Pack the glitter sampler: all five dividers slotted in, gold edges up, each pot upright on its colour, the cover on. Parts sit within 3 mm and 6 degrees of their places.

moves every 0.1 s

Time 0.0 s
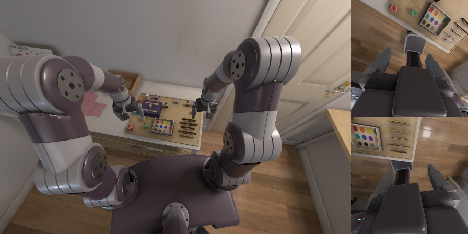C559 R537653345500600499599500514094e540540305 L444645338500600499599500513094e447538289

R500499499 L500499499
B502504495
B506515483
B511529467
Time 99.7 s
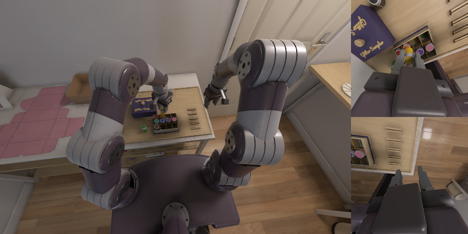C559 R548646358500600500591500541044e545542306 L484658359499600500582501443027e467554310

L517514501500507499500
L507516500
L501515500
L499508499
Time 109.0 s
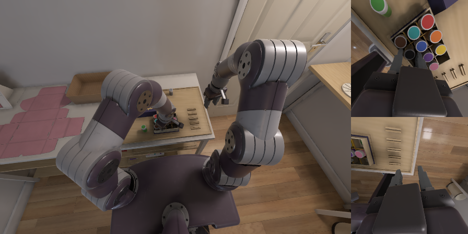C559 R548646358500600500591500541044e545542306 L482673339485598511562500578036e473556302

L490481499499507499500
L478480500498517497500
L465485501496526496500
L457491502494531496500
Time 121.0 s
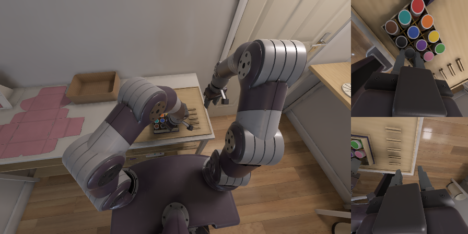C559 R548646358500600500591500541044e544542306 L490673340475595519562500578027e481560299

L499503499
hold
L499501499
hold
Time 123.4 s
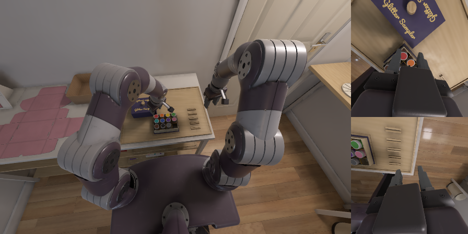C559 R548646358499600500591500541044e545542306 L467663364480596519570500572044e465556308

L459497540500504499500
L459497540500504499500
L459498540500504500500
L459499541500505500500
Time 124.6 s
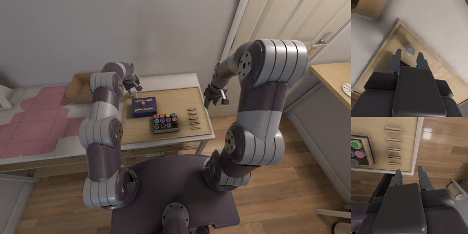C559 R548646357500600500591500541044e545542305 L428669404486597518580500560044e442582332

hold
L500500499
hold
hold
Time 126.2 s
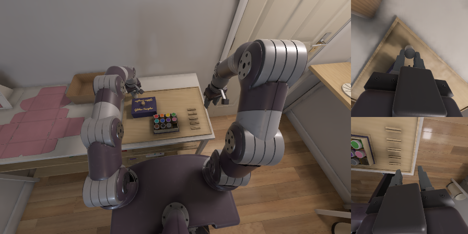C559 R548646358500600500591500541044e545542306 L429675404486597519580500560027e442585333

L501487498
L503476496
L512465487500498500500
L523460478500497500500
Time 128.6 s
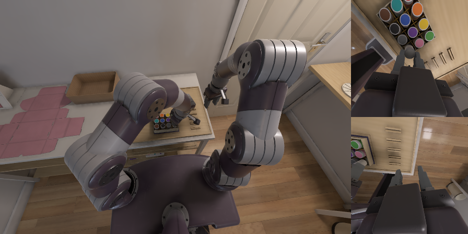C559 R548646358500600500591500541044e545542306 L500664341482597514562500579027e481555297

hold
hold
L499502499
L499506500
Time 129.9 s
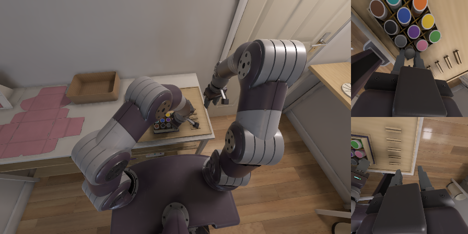C559 R548646358500600500591500541044e545542306 L500674341481597515562500579027e484561301

hold
hold
hold
L499500498500500500510
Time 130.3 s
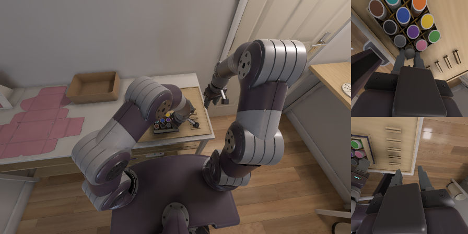C559 R548646358499600500591500541044e544542306 L500674341482597515562500579027e484561301

L499500498500500500509
L499499499
L498491499
L497482499
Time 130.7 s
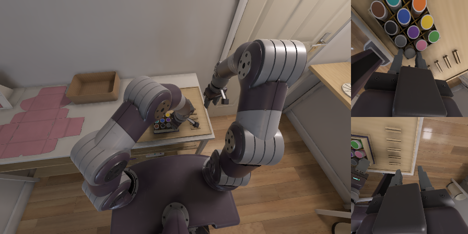C559 R548646358499600500591500541044e544542306 L499672341481597515562500579036e484561300

L487477506499506499500
L474476517497513497504
L463479526496517496500
L456484531496519497500
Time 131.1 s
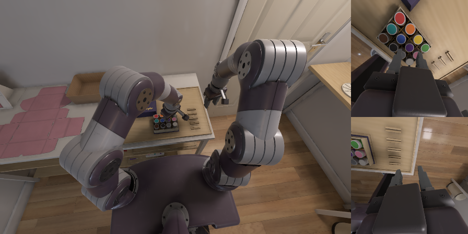C559 R548646358499600500591500541044e544542306 L490663348488598514573500568040e474554301

L454489532496519498500
L454492531496518498500
L454494531496518498500
L453496531496518499500
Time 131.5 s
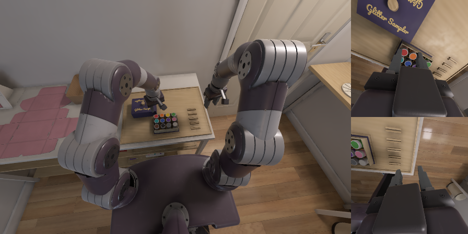C559 R548646358499600500591500541044e545542306 L469659363497600508591500542040e461553308

L453497531496518499500
L453498531495518499500
L459501527495517500500
L468505521496515500500
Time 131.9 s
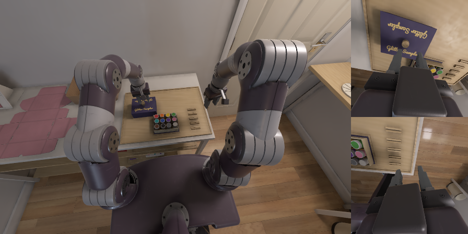C559 R548646358500600500591500541044e545542306 L451659376500600501598500518040e451560317

L480509513498510500500
L493511504
L499508499
L501503499
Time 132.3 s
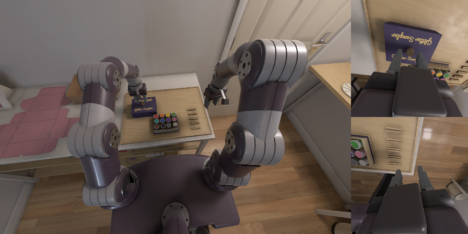C559 R548646358500600500591500541044e545542306 L447663378500600500599500512040e448564321

hold
hold
R491497496
R480496493500500500460
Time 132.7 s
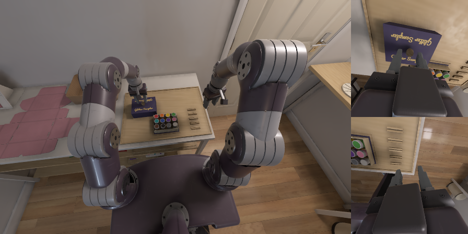C559 R545645357500600500591500541042e544541305 L448663378500600500599500512040e448565321

R466500488500500500460
R456506484500500500474
R451511482
R451515482
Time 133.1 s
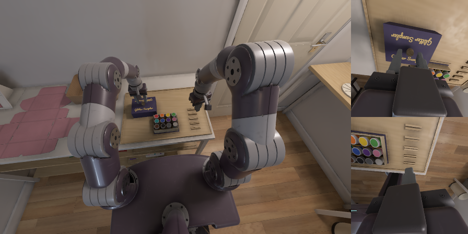C559 R530647352501600500591499540000e537541303 L448663378500600500599500512040e448565322

R452518483
R453521483
R455525484
R460528486
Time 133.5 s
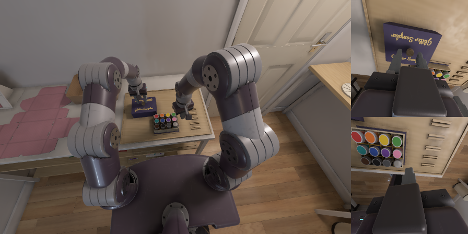C559 R508658345501600500591499541000e527545305 L448663378500600500599500512040e448565322

R470530489
R482528492
R492522496
R498515498
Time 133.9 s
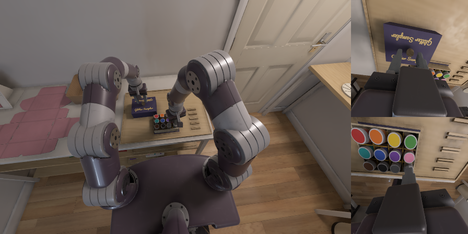C559 R501669342501600500591499541000e519551311 L448663378500600500599500512040e449565322

R500507499
hold
hold
R500500499
R500501499
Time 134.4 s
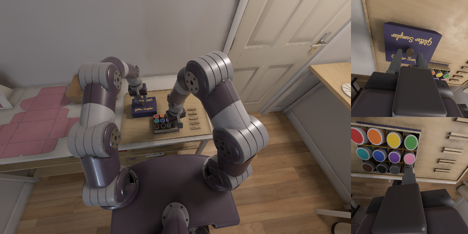C559 R501670342500600500591500541000e519552312 L448663378500600500599500512040e448565322

R499503499
R499504498
R499504498
R500499499
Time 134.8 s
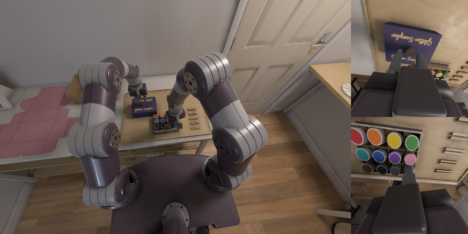C559 R500671342500600500591500541000e518553312 L448663378500600500599500512040e448565322

hold
hold
hold
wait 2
R500500498
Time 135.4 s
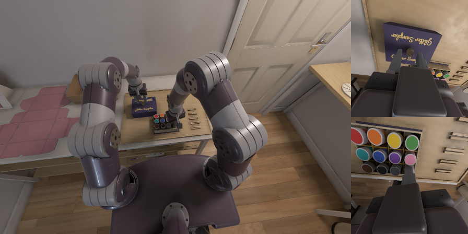C559 R501671342500600500591500541000e518553312 L448663378500600500599500512040e448565322

hold
R499500498
R499500498
hold
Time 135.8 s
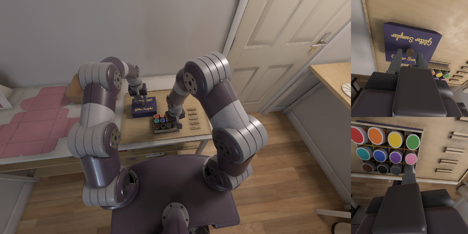C559 R500671342500600500591500541000e518553312 L448663378500600500599500512040e448565322

hold
R501490499
R503479499
R513468503500500500500
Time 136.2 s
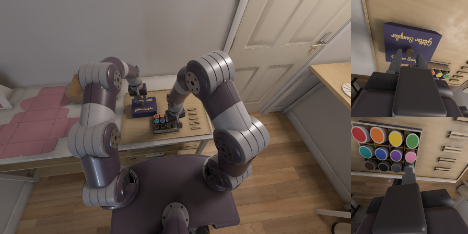C559 R501669341500600500591500541000e520550309 L448664378500600500599500512040e448565322

R524463507
R535466511
R542471514
R546477515
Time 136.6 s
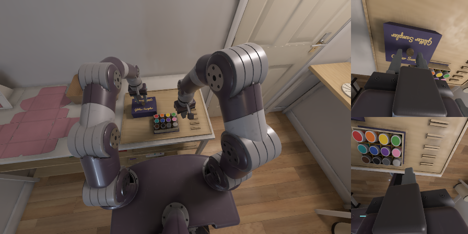C559 R514653346499600500591501541000e530543304 L448663378500600500599500512040e448565322

R548481515
R549484516
R549487516
R546490515
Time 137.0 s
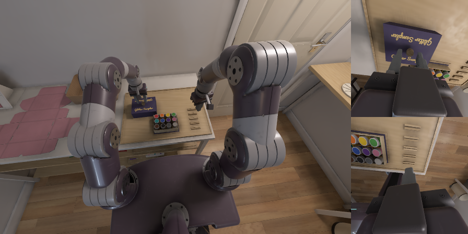C559 R534647353499600500591501541000e539541303 L448663378500600500599500512040e448565322

R543493513
R531498509
R518501506
R508502502
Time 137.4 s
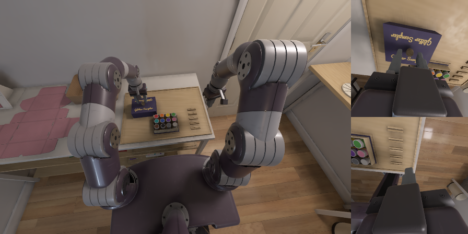C559 R547645357499600500591501541000e544542305 L448663378500600500599500512040e448565322

R503500500
R501499499500500499500
hold
L500501499
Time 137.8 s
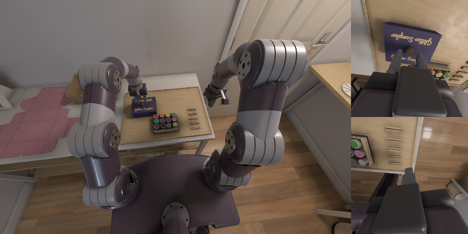C559 R548646357500600500591500541000e545542306 L448663378500600500599500512040e448565322

L501508498
R499499499 L501516498
L501516498
L500510499
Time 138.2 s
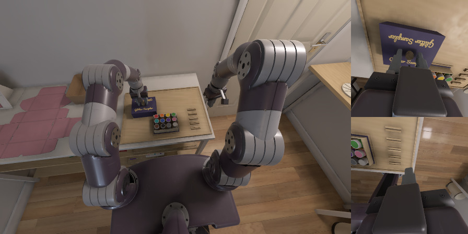C559 R548646357500600500591500541000e545542306 L448668378500600500599500512040e448567323

L500504499
hold
hold
L500499499500500500474
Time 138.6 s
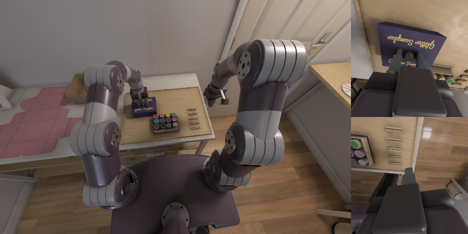C559 R548646357500600500591500541000e545542306 L448670378500600500599500512040e448568324

hold
hold
hold
L500494499
L500483498500500500492
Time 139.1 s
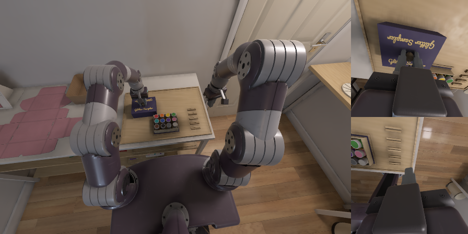C559 R548646357500600500591500541000e545542306 L448669378500600500599500512021e449568323

L505470495
L512458489501500501500
L521458481
L530465474500501501500
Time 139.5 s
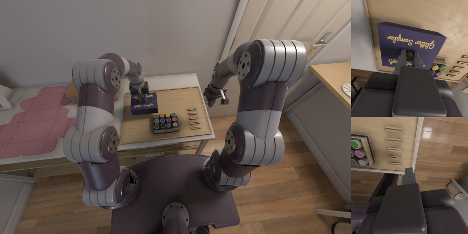C559 R548646357500600500591500541000e545542306 L453655374499600502599501512021e451557315

L537477470500501501500
L541486467501500501500
L542495466501500501500
L542501465
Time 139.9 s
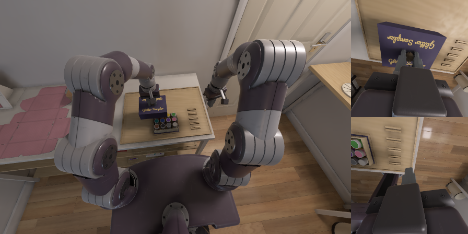C559 R548646358500600500591500541000e544542306 L470648361497600503599503512021e459549304

L540506467500501500500
L536511470501501500500
L525513478
L512514488500500500500
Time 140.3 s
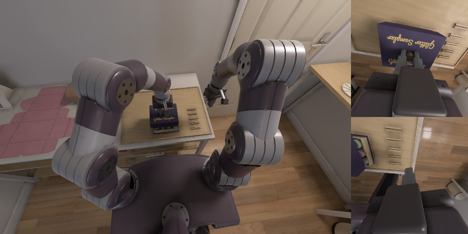C559 R548646358500600500591500541000e544542306 L484652349496600505599504511021e466548299

L504513496
L500509499
L499505498
L500503498
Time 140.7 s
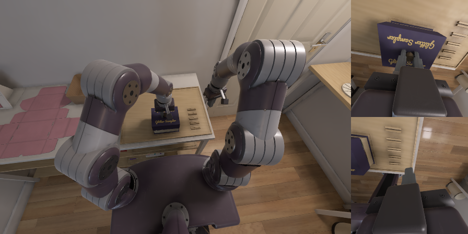C559 R548646358500600500591500541000e544542306 L485657348496600504599504511021e468550301

L500501499
L500501499
hold
L499499499
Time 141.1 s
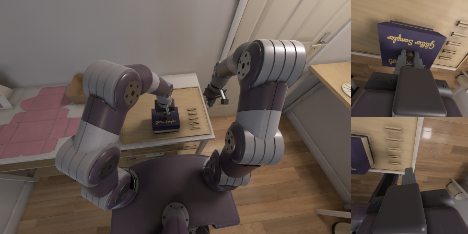C559 R548646358500600500591500541000e544542306 L485658348496600504599504511021e468550301

hold
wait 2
L500500499
L500500499501500500500
L500501498
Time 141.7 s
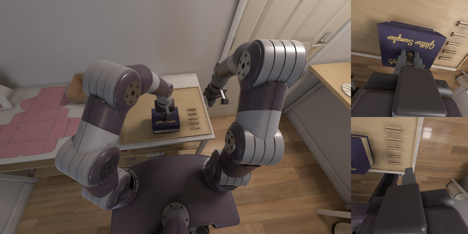C559 R548646358500600500591500541000e544542306 L485658348495600505599504511021e468550301

L500503498
L498504500
L496502502
L496501502
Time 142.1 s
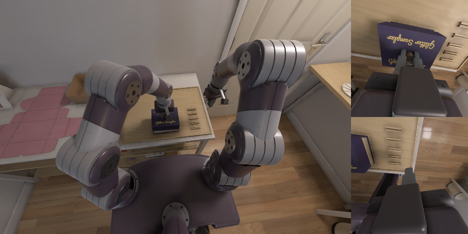C559 R548646358500600500591500541000e544542306 L485660349496600505599504511021e468551302

L498502501499500499500
L498504500499500498500
L498505500499500498500
L499505499498500498500
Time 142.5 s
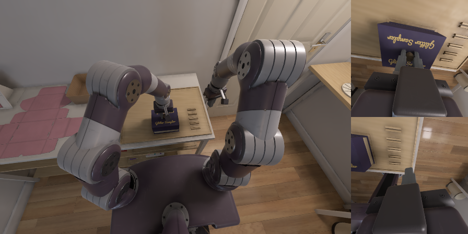C559 R548646358500600500591500541000e544542306 L484662349499600503599501511021e467552304

L500504499
L500504499499500499500
L499505499
L499505499
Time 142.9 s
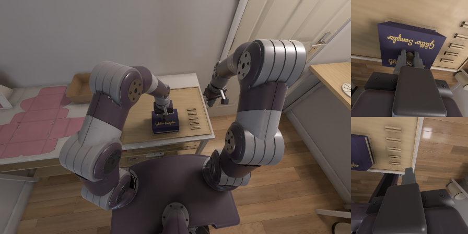C559 R548646358500600500591500541000e544542306 L484664349500600501599500511021e467554306

L499505499
L500504499
L500504499
L500504499
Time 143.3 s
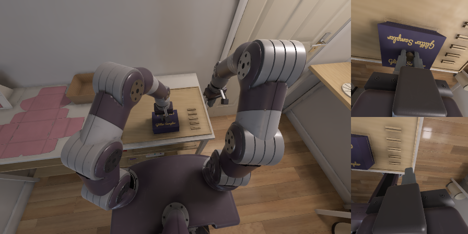C559 R548646358500600500591500541000e544542306 L484667349500600501599500511021e468555307

L499505499
L499505499
L499504499
L500502499
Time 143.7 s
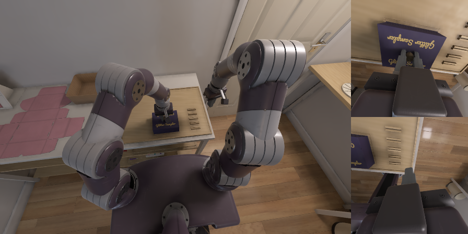C559 R548646358500600500591500541000e544542306 L484669349500600501599500511021e468556308

L500502499
hold
hold
L500499499
hold
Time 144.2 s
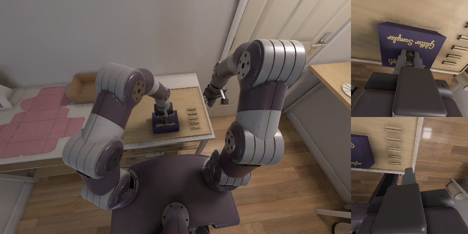C559 R548646358500600500591500541000e544542306 L484668349500600501599500511021e468556308

hold
hold
R500499499500500500540 L499499499500500500519
R500499499500500500540
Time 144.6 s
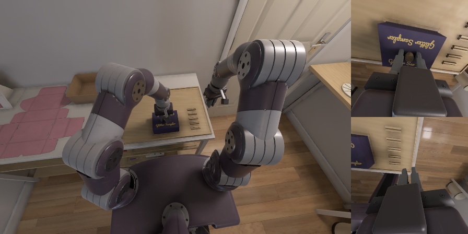C559 R548646358500600500591500541028e544542306 L484668349500600501599500511040e468556308

R499499499500500500540
R499499499500500500520
hold
hold
L500498499
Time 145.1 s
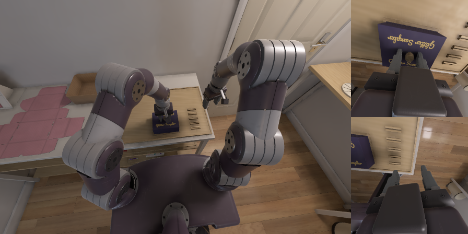C559 R548646358500600499591500541060e544542306 L484668349500600501599500511040e468556308

L500492499
L498483498500500500530
L491471494
L483462490
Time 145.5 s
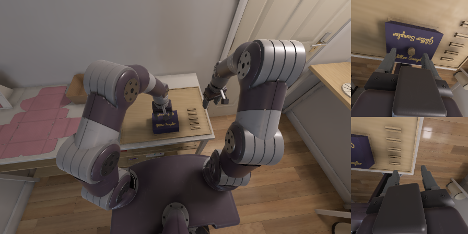C559 R548646358500600499591500541060e544542306 L482659348500600501599500511070e466552304

L475463486
L472471485
L477480488
L485488492
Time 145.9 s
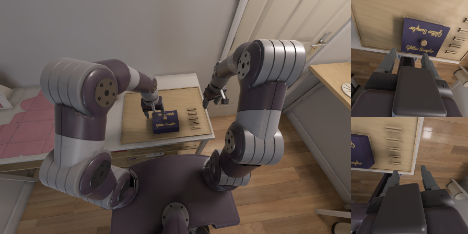C559 R548646358500600499591500541060e545542307 L472648343500600502599500511070e459543294

L493494496
hold
hold
hold
hold
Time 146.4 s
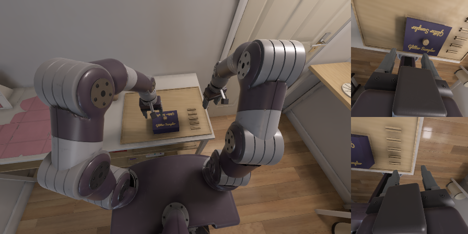C559 R548646358500600499591500541060e545542306 L471647343500600501599500511070e458542293

R499499498
hold
hold
hold
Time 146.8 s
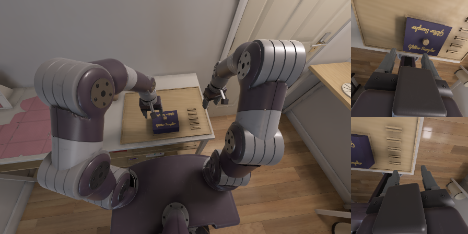C559 R548646358500600499591500541060e544542306 L471648343500600501599500511070e458542293

hold
hold
hold
hold
